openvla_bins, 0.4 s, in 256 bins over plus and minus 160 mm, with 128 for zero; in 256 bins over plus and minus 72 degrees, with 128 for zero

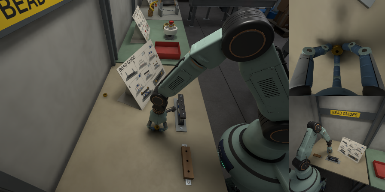R 70 173 794, 0 70 71, -13 71 -69, 30, tips 0 -22 146, 21 12 146, -19 11 146. Base. Camera 703, -1 -70 -71

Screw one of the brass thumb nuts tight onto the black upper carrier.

128 128 128 128 128 128 21 128 131 126 124 126 126 132 125 126 128 128 128
